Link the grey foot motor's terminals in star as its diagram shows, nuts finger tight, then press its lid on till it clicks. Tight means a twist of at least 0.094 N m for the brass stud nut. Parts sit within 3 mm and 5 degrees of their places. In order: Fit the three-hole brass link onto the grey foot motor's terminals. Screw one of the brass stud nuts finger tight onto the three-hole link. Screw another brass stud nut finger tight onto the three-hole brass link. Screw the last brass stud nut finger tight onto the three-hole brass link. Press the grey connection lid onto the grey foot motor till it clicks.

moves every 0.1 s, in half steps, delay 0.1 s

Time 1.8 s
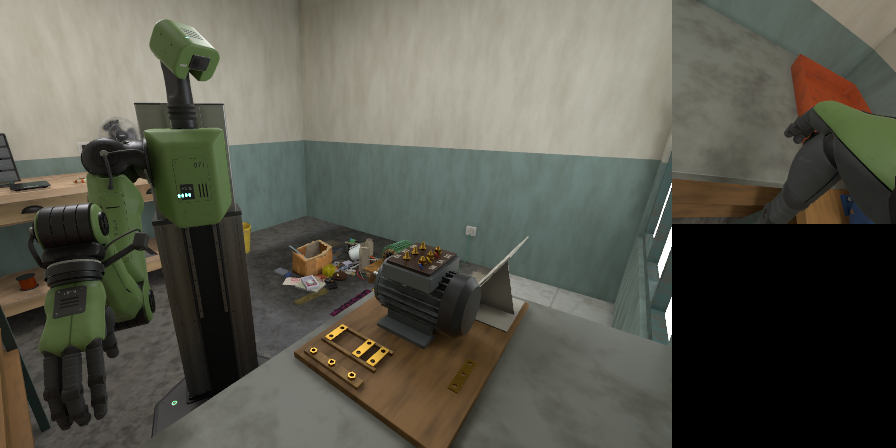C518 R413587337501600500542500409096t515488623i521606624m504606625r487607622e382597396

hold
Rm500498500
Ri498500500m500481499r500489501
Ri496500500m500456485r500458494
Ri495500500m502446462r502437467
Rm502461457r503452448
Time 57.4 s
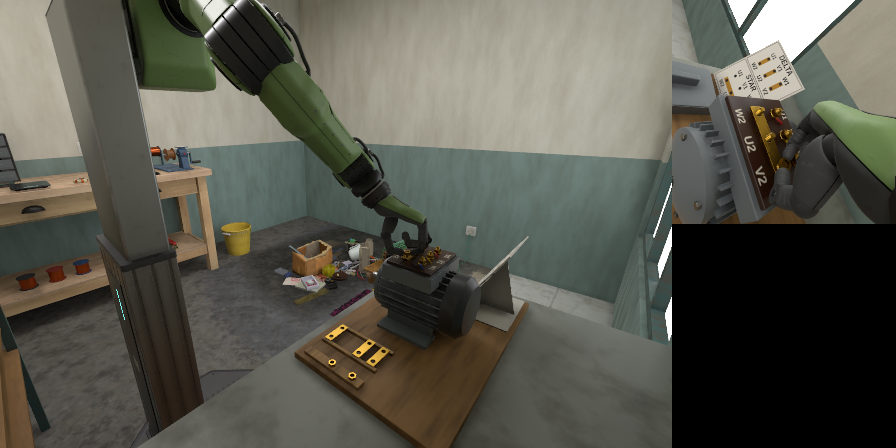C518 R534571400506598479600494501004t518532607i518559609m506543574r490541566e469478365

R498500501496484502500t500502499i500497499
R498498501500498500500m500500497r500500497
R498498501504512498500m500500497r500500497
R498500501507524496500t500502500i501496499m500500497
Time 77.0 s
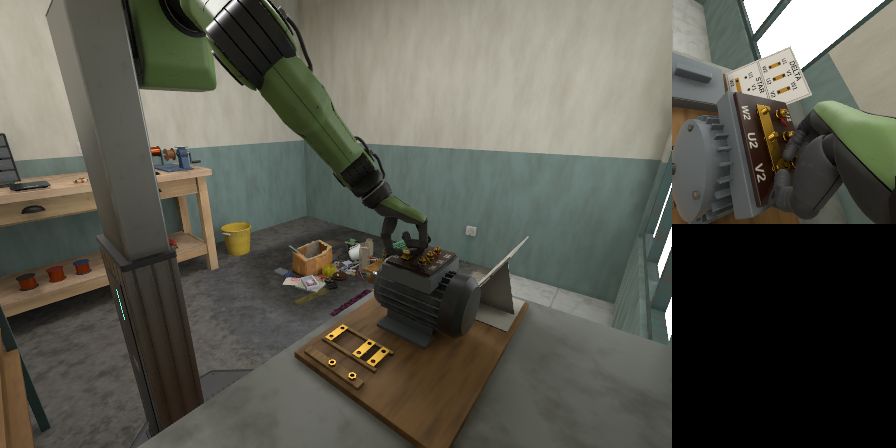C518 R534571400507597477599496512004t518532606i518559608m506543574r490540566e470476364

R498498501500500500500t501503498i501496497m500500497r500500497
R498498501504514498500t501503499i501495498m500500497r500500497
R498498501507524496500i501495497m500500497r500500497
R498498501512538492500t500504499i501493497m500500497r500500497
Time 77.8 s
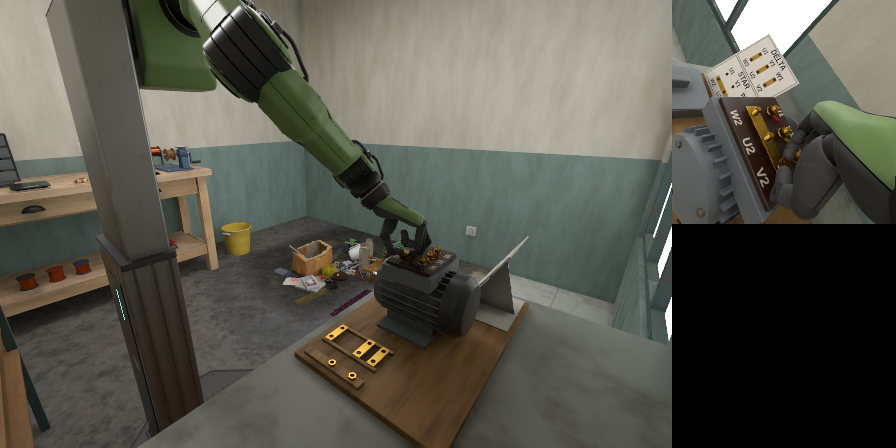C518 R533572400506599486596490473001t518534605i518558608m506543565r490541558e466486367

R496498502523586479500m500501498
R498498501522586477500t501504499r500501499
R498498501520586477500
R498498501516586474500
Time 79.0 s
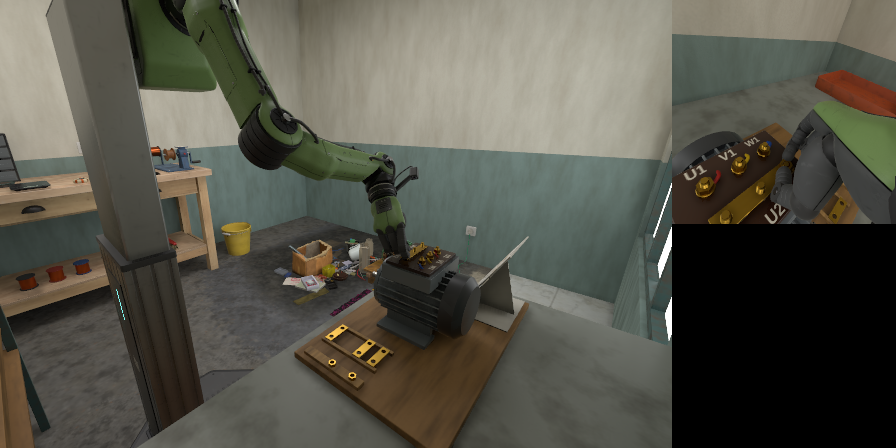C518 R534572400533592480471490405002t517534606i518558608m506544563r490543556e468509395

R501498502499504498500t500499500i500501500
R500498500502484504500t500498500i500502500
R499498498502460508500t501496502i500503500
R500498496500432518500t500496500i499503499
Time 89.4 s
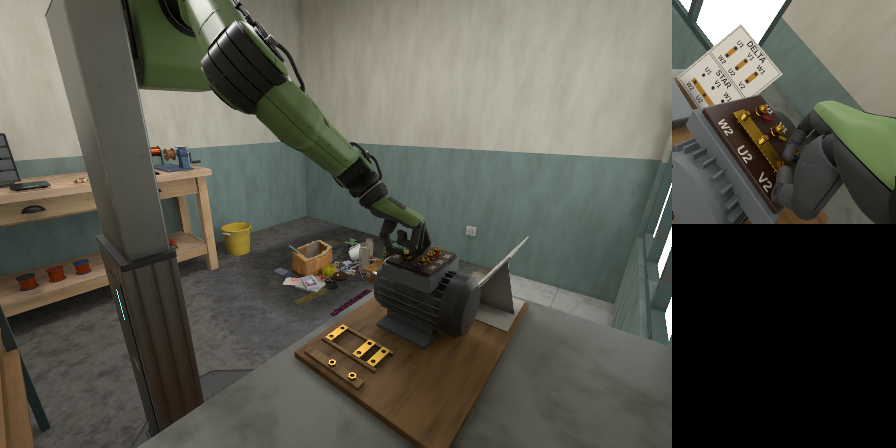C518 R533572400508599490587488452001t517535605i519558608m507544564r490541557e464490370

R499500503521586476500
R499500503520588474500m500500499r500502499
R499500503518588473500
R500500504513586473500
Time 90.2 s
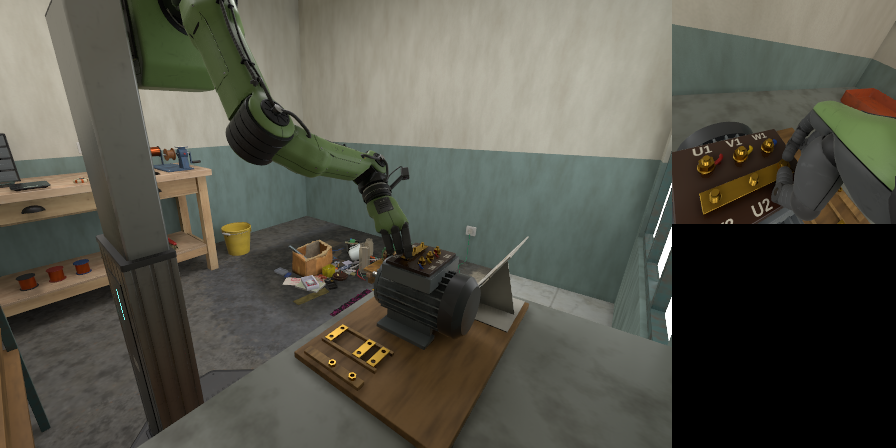C518 R533572401533594487489490401002t517534606i519558608m507545563r490543555e466508390

R504500503498534492500
R504500503499522494500t501502499i500497498
R503500501498514496500t501500500i500499500
Rt500498500i500501500
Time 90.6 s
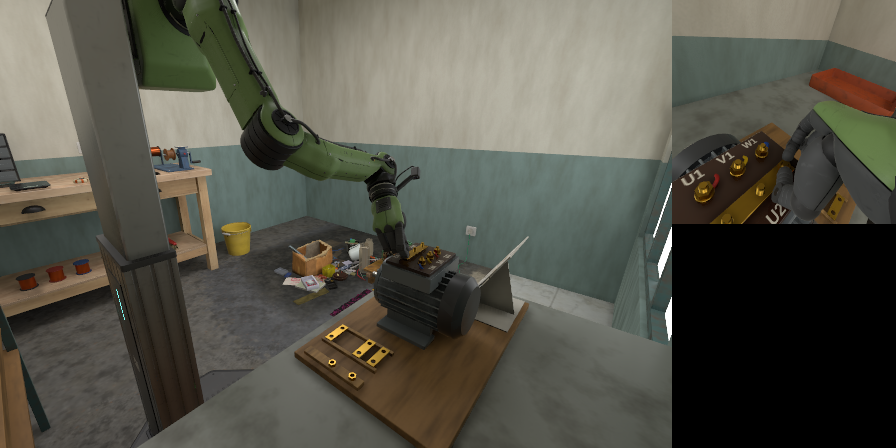C518 R533571401534592479468490406002t516534606i518558608m507545563r490543555e468510395

Rt500496501i500503500
Rt500495501i500505500
Rt500498500m500500501
Ri499503500m500499504r500498504
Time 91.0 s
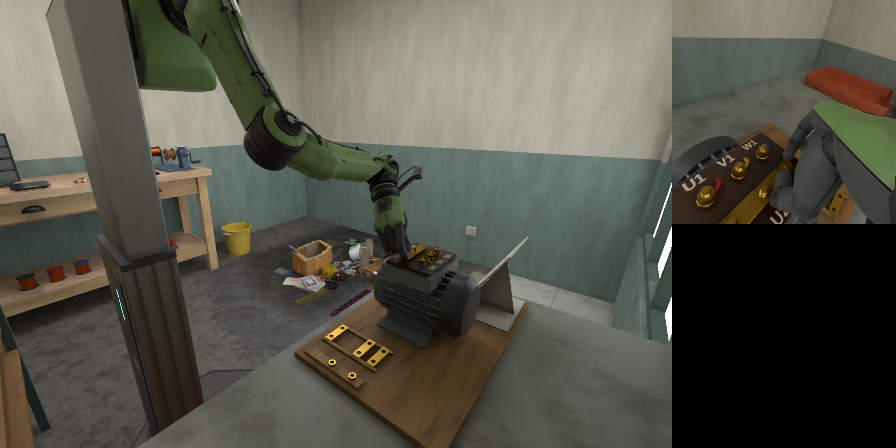C518 R534572400533592478466490406008t517530606i518561608m507545563r490543555e469510396

Rm500499505r500498505
R499500503500498500500t501500500m500499507r500498506
R500500500502482504500m500500506r500499505
R499498498502460508500m500500505r500499505
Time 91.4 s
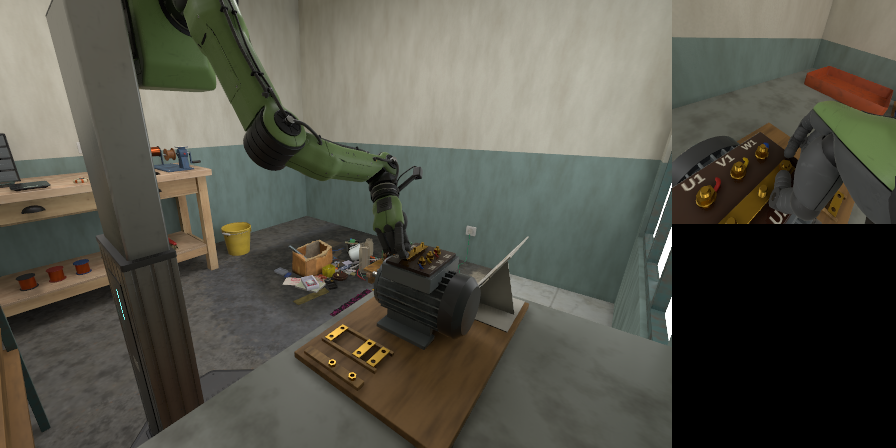C518 R534572401533592479468490406009t517530606i518564608m507543570r490541562e468509394

R500498496500432518500
R500498496496408527500m499500502
R500498496489394532500r500500501
R502498499483388533500
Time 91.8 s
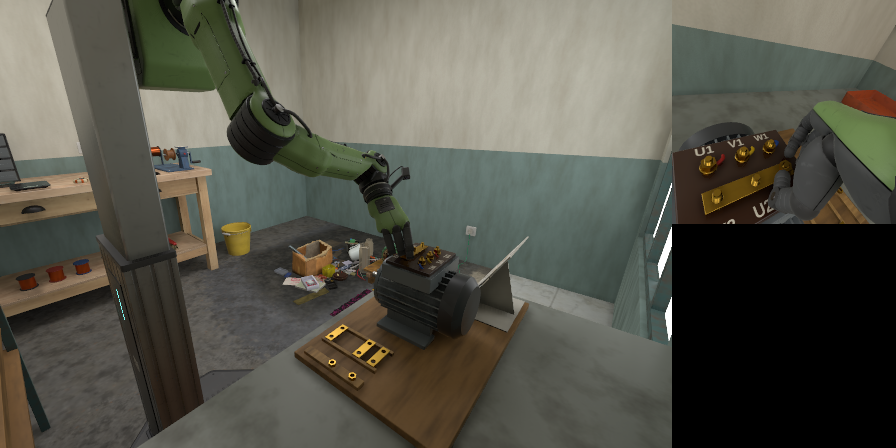C518 R533571400526596494520488403009t517530606i517565608m506543574r490540566e463501380

R503498501476388532500
R503498501472388532500t500504500i501495500
R501500502472392528500t500505500
R501502502472400523500i501495499
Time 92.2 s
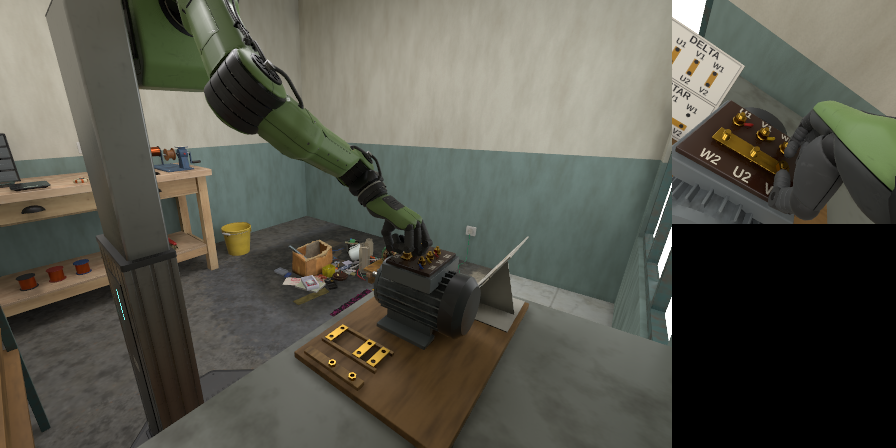C518 R533571400509599490586487450006t517532606i518562608m506543574r490540566e465487368

R501502502476416519500t500498500i500494499
R502502499480430514500i500497500
R500502500487448509500t500500499i500498499
R500502500492466506500t501503499i501497498m500500498r500500498
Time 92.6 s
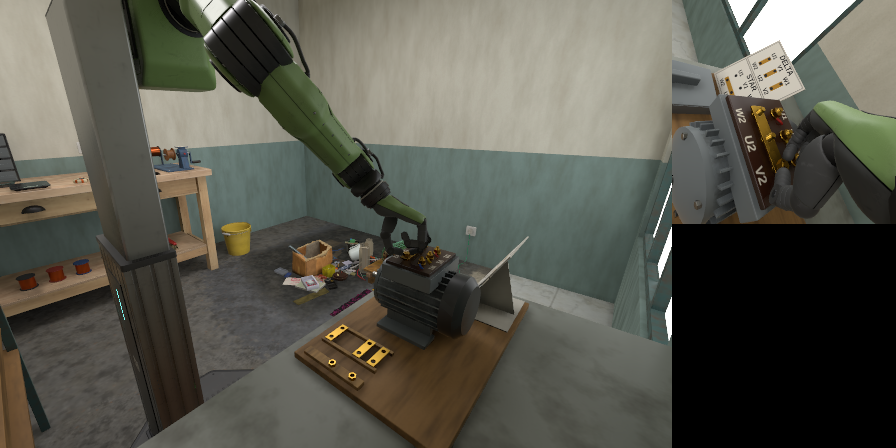C518 R534571400506597478600495506004t517532606i518559608m506543574r490540566e470477364

Ri501496498m501500497r500500497
R498500501500500500500t500504499i501495498m501500497r500500497
R498500501504512498500t500504498i501494497m500500497r500500497
R498500501505522497500t500505498i501493497m500500497r500500497
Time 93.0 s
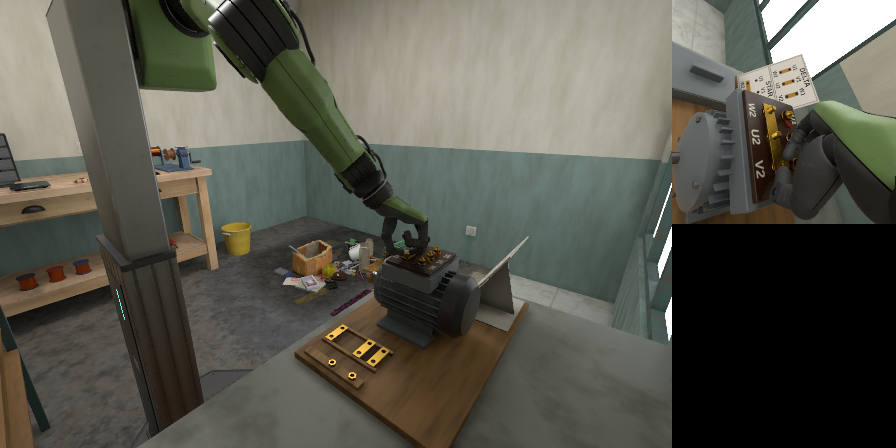C518 R534571400507597476599497515002t518534605i519559608m507543571r490540563e470476364

R498500501510538493500m500500497r500500497
R498500501515554490500m500500497r500500497
R498500501520568487500m500500497r500501497
R498502501523578484500m500500497
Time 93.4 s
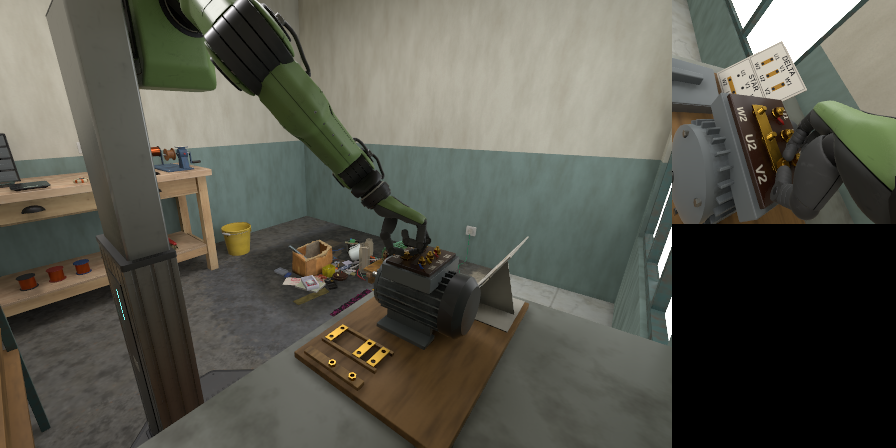C518 R533571400506598482599492486001t518535605i518559608m507543567r490540559e467483366

R498502501524584481500
R498500501523586479500m500501498r500501499
R499500503522586477500
R499500503521588476500
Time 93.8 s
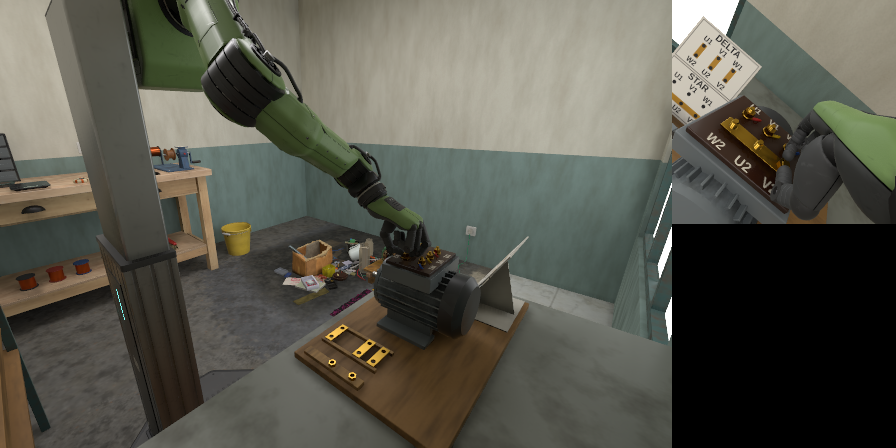C518 R533572400512599494574487434002t518535605i518558608m507544564r490542557e463494372

R499498503519588475500m500501499r500501499
R500498504516588474500
R500498504511584474500
R502498504506580477500
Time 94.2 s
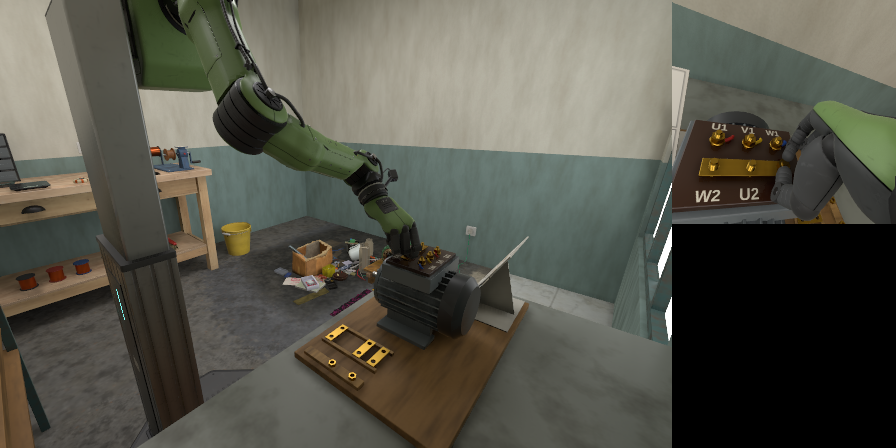C518 R533572400527596494521489403002t517534606i518558608m507545563r490543556e464504383

R502498504502568481500
R502498504499556485500
R502498504499540489500
R502500504499528494500t501504498i501495497
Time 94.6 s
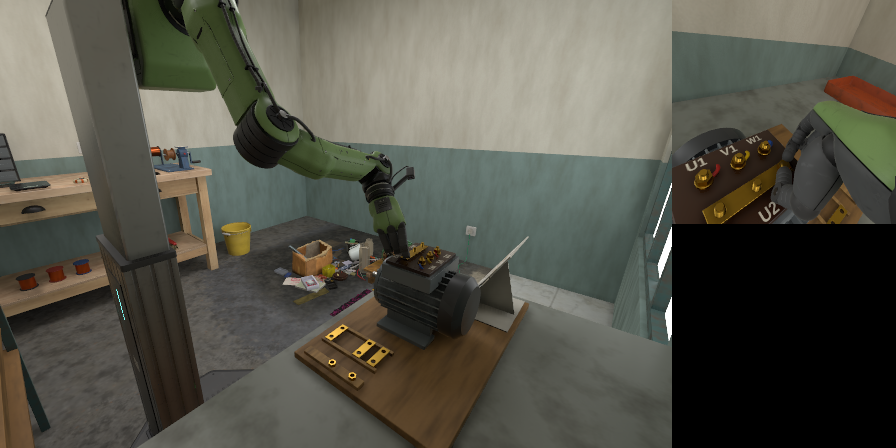C518 R533572401533593482476490403003t517534606i518558608m507545562r490543556e467509393

R504500503498516496500t500501499i500498499
R503498501499506498500t500499500i500501500
R503498501501486502500t500497500i500502500
R500500500502462508500t500496501i500504500
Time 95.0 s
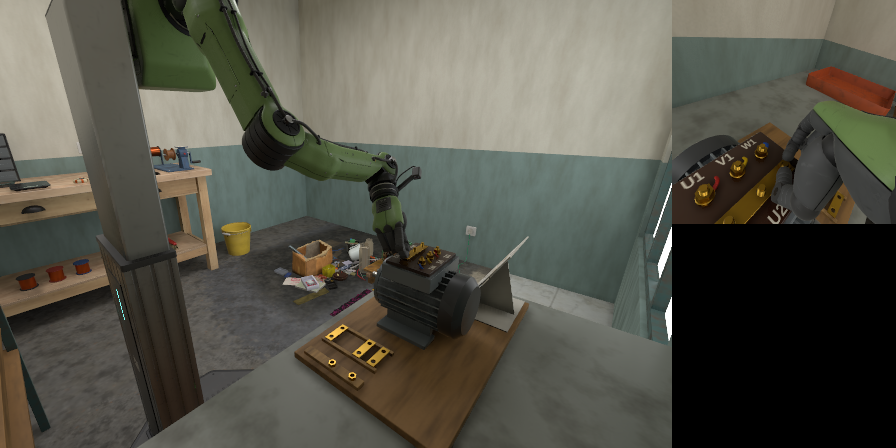C518 R534571401534592479469490406003t517534606i518559608m507545562r490543556e468509394

R498500496500432518500t500496500i499504500
R500498496496410527500t500498500i499504500m500500501
R501496497489396532500m500499505r500498505
R502498499483388533500t501500500i500501500m500499506r500499505
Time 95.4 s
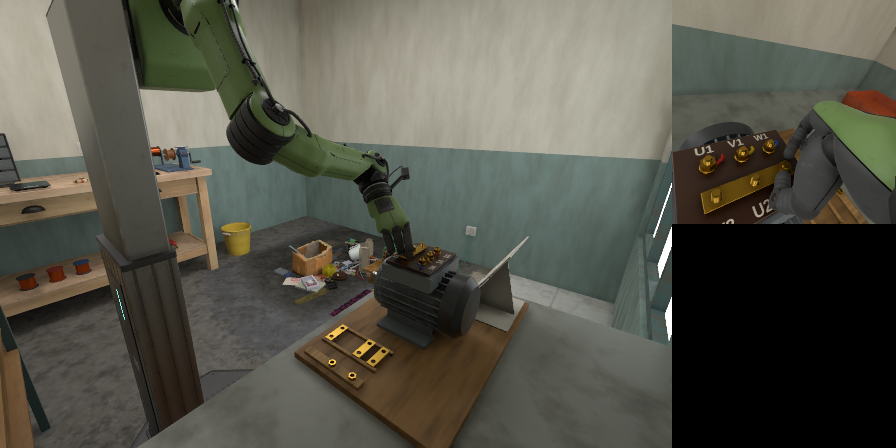C518 R534571400526596494520488403010t517529606i518564608m507545563r490543556e464501380

R502498499476386532500m500500506r500499505
R503500501473388531500t501504501i501496500m500499507r500499506
R501500502472394528500i501495500
R501502502472400523500t500504500i501495500
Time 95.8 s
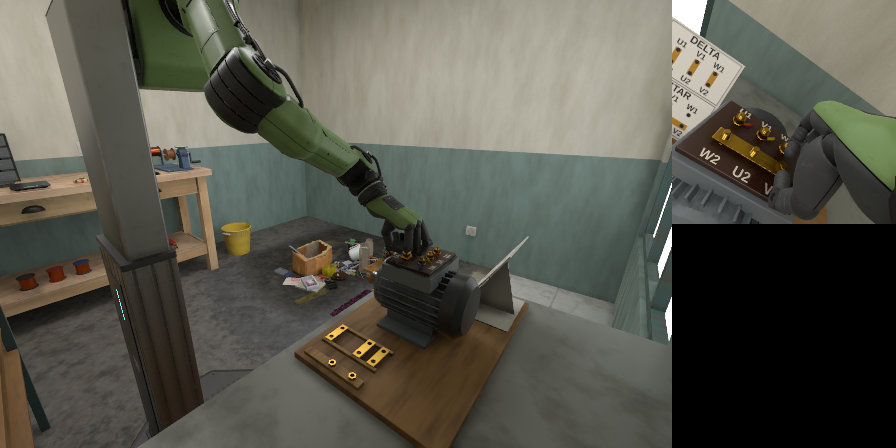C518 R533571400509599491586487450006t518531607i518562608m507543572r490540564e465487368

R501502502476414519500i500495500
R501502502480430514500i500497500
R500502500487450509500t500499499i500498498
R500502500489466505500t500501498i501496497m500501498r500500498
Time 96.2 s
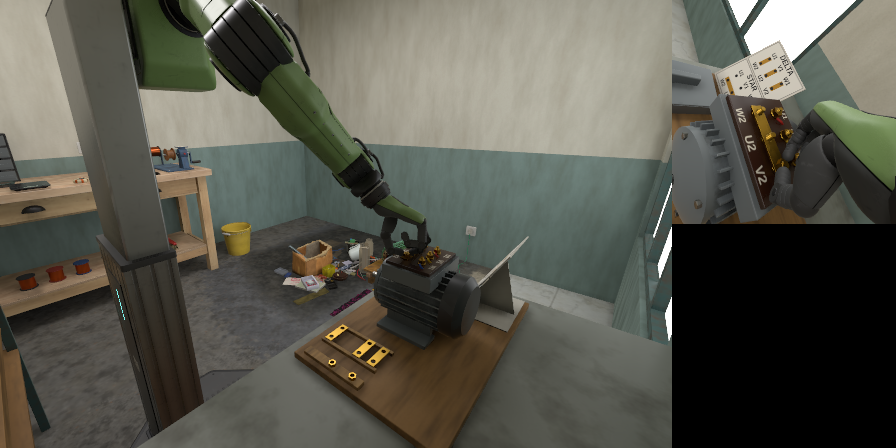C518 R533571400506597478600495506002t518534606i518559609m507543574r490540566e470477364

R500500500495484503500m500500497r500500497
R498500501500498500500t500504499i501494498m500500497r500500497
R498500501504512498500m500500497r500500497
R498500501507524496500t500504499i501493497m500500497r500500497
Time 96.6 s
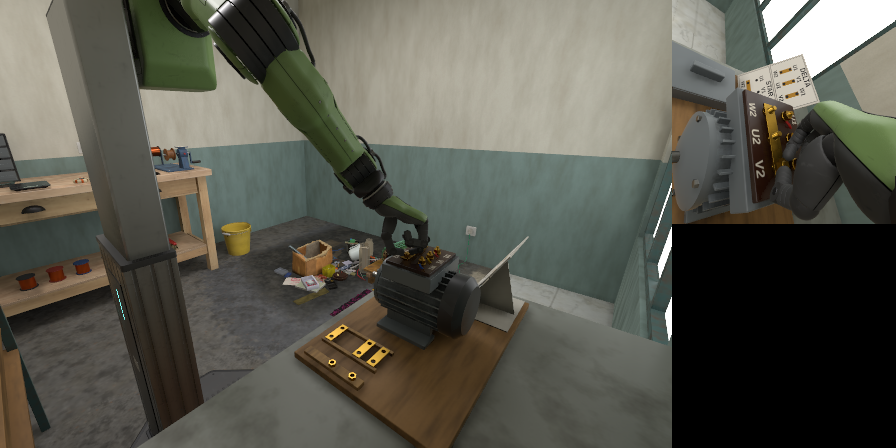C518 R534571400507597476599497516002t517534605i518559608m507543571r490540563e470476364

R498500501512540494500m500500497r500500497
R497500499515554490500t501504498m500500497r500501497
R497500499520568487500m500500497r500501497
R498502501523578484500m500500497
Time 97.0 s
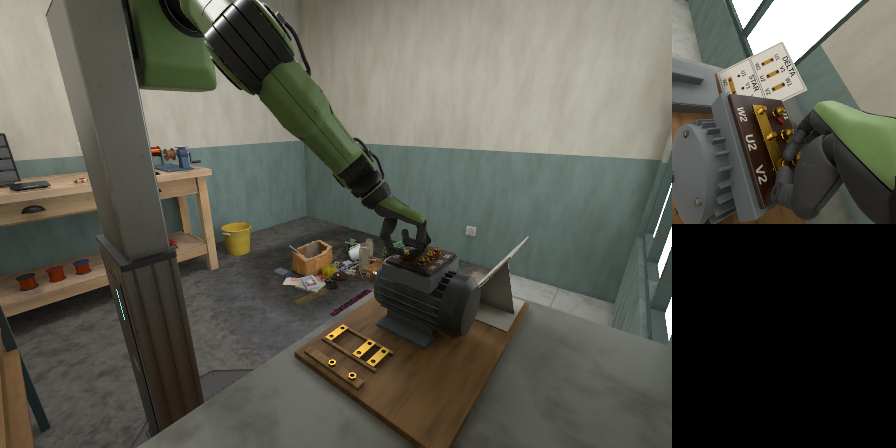C518 R533571400506598482599492487001t518535605i518559608m507544567r490541559e467483366

R498502501524584481500r500501498
R496500502523588479500m500501498
R499500503522588477500
R499500503521588476500
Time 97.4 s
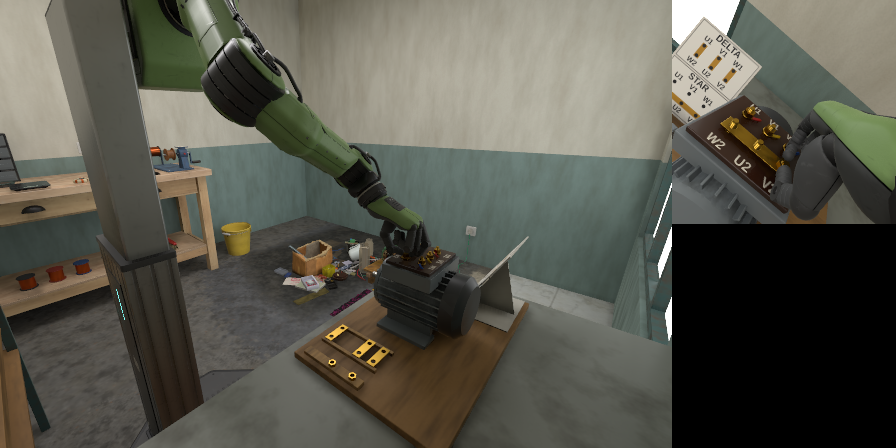C518 R533572400511599493579487440001t518535605i518559608m507544564r490542556e464491370

R499498503518588473500
R500498504515588472500
R502498504511584474500
R502500504508580476500
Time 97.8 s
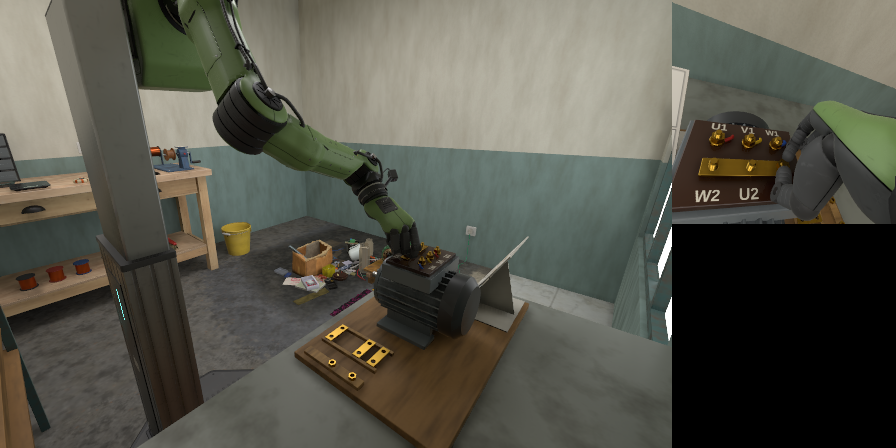C518 R533572400527596494521489403002t517534606i518558608m507545563r490542556e464504383

R502500504503568480500
R502498504500556487500
R504498503500540491500
R504498503499530494500t501503498i501495497r500501500
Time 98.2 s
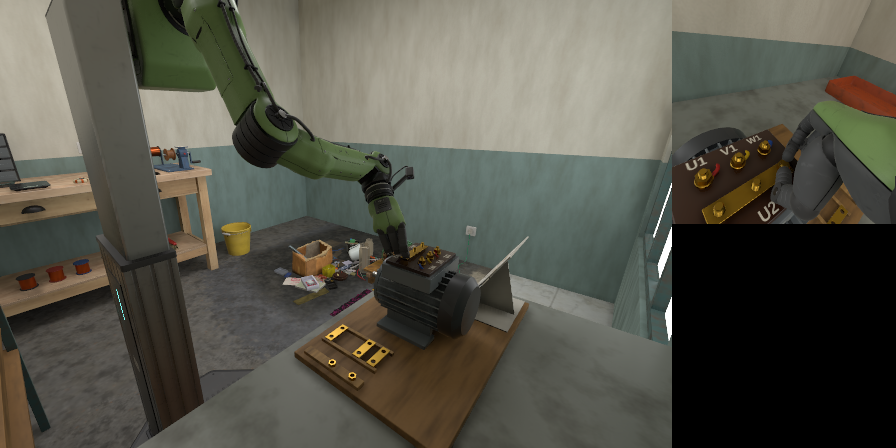C518 R533572401533593483477490403002t517534606i518558608m507545563r490542556e467509393

R504498503500518496500t500501499i500498499
R504500503499510498500t500499500i500501500r500499500
R503500501t500497501i500502500r500499500
Rt500496501i499503500
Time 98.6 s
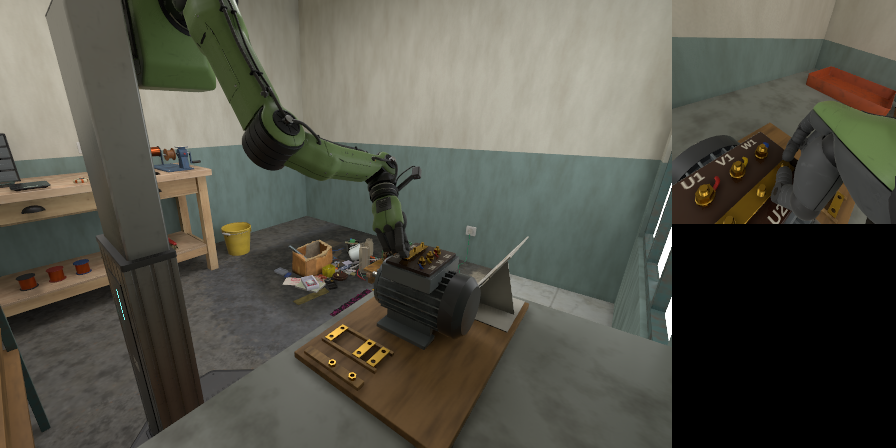C518 R534571401533592479467490406003t517534606i518559608m507545563r490542556e469510396

Rt500497500i499504500
Ri499504500m500499504r500499504
Rm500500506r500499505
Ri500501500m500500506r500499505
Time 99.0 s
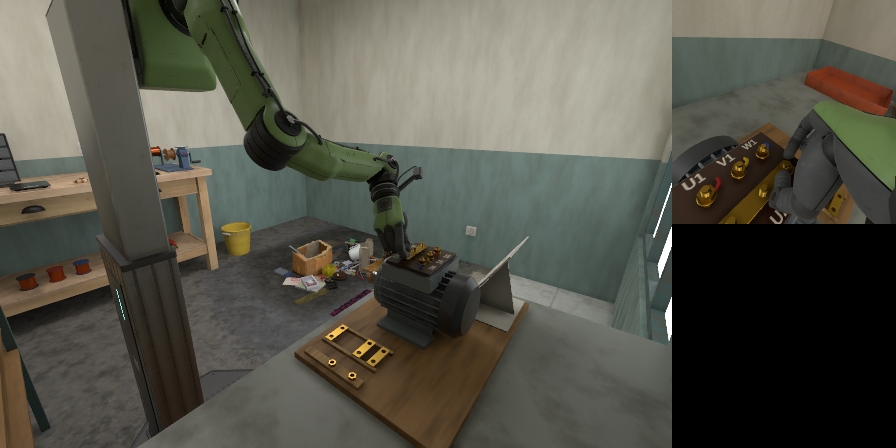C518 R534571401533592478467490406009t517530606i518564608m507544566r490541558e469510396

R500500500501490502500m500500506r500499506
R500500500503472505500m500499505
R498498496502446513500
R498496496497420521500r500500501
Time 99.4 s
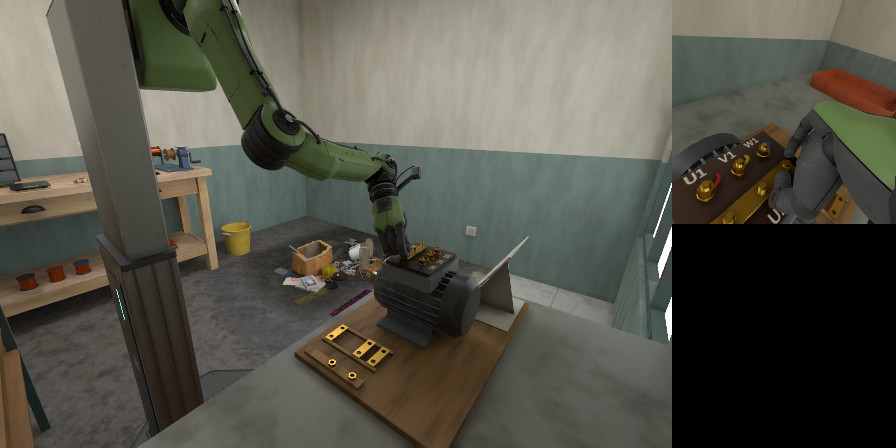C518 R534572401533593484479490403009t517530606i518564608m507543573r490540565e466508390

R500496496492400529500
R501498497485390532500
R502498499479388533500
R503500501474388533500
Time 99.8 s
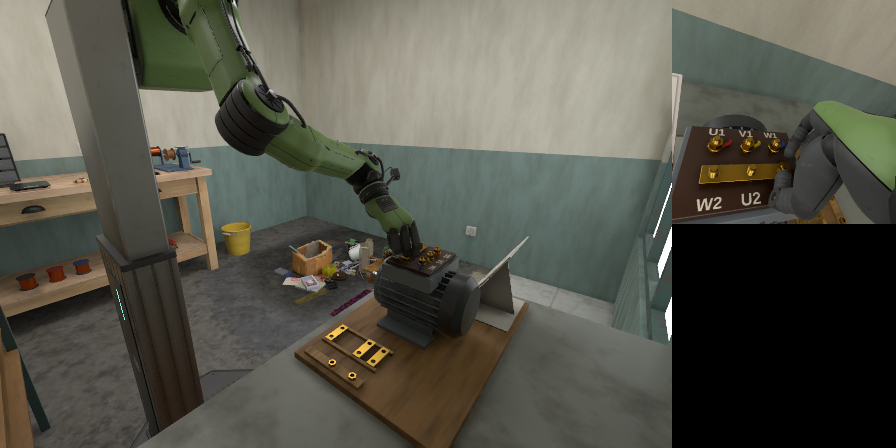C518 R533571400520598496549487414009t517530606i518564608m507543574r490540566e463496374

R503500501472390530500t501505501i501495500
R501500502471396526500
R501502502472408521500t500504500i500495500
R503502501479422515500t500497500i500495500
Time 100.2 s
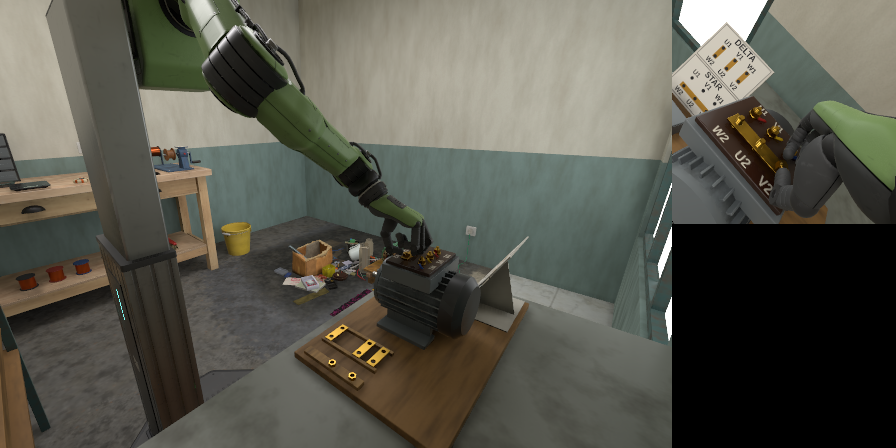C518 R533571400507599487594489467003t518533607i518561608m507543574r490540566e466485367

R503502501483440511500t500497499i500499499
R500502500488456508500t500501499i501497498m500500499r500500499
R498502501494474505500t500503499i501497498m500500497r500500497
R498500501498492501500t500503499i500496499
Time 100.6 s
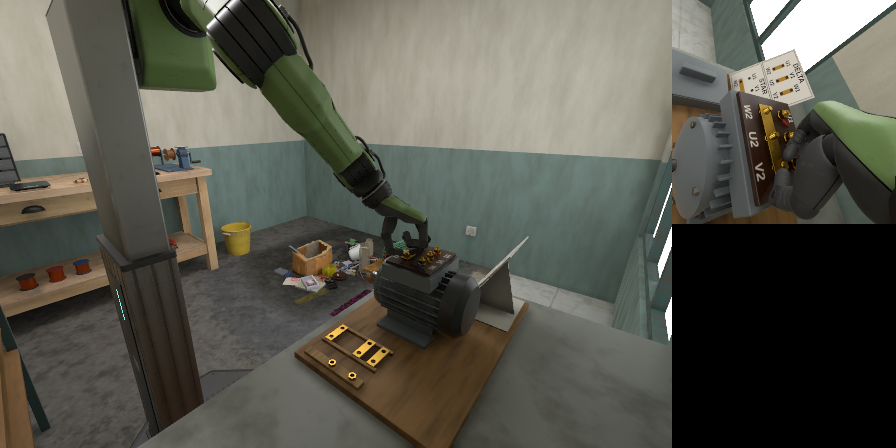C518 R534571400507597476599497515003t518533606i519559608m507543573r490540565e470476364

R498500501502508499500t500503499i500495498m500500497r500500497
R498500501505518497500t500504498i501494497m500500497r500500497
R498500501509530495500i501493497m500500497
R497502499513546491500t501504498m500500497r500500497
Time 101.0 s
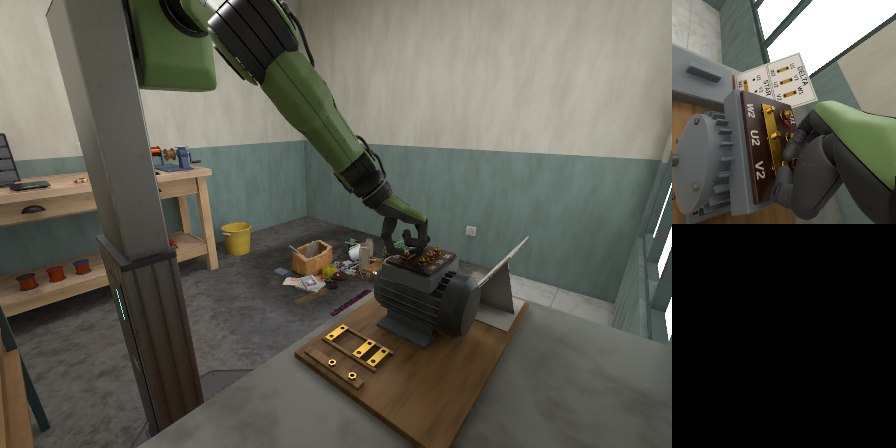C518 R534571400506597477599496510001t517535605i518559608m507543569r490540561e469478365

R497502499517562489500m500500497
R498502501521574485500m500500497r500501498
R498502501525582483500r500501498
R498502501526586480500m500501498
